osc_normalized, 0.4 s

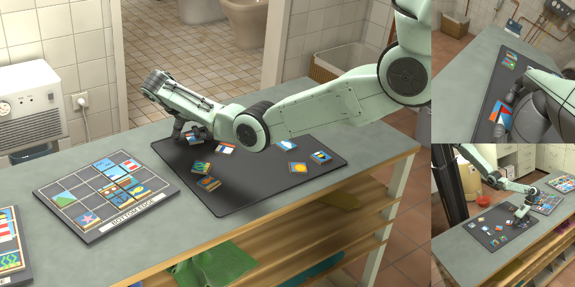R 687 -236 8, 9 -7 -99, -61 -79 0, 30, tips 22 22 129, 22 90 131, 8 52 90, -13 48 79. Base. Camera -22 860 891, 41 -71 -57, -85 -52 4

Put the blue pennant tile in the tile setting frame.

[0.013, -0.009, 0.000, 0.000, 0.000, 0.000, 0.60, 0.000, 0.032, 0.000, 0.003, -0.035, 0.000, 0.000, 0.000, 0.000, 0.000, 0.000, 0.000, 0.000, 0.000, 0.000]
